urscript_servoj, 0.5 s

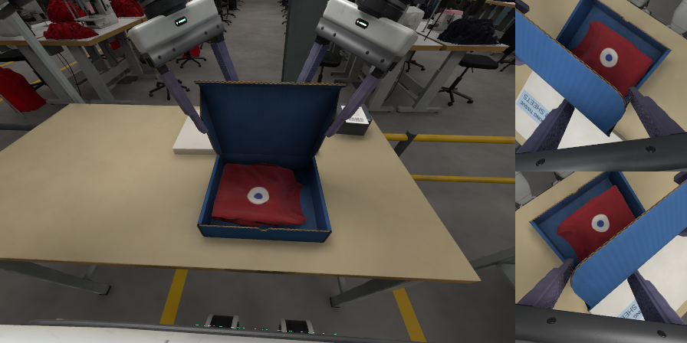R joints 109 32 -85 83 -63 93 -80, 485 -93 1055, -3 31 -95, 70 68 20, 90. L joints 112 33 -88 84 -61 92 -80, 484 97 1056, -2 -31 -95, -71 68 -20, 90. Torso joints 292. Base. Head 3 49. Camera 148 4 1258, 66 3 -75, 5 -100 0
servoj([1.9109, 0.5617, -1.4840, 1.4442, -1.1037, 1.6299, -1.3965]) # right
rq_move(77) # right
servoj([1.9482, 0.5828, -1.5374, 1.4596, -1.0678, 1.5986, -1.4043]) # left
rq_move(76) # left
set_torso([0.292])
set_base([0.000, 0.000, 0.0000])
set_head([0.0501, 0.8497])

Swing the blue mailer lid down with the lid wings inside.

servoj([1.9134, 0.5871, -1.4810, 1.5061, -1.1220, 1.6013, -1.3742]) # right
servoj([1.9531, 0.6133, -1.5360, 1.5286, -1.0877, 1.5648, -1.3768]) # left
rq_move(77) # left
set_head([0.0523, 0.8497])
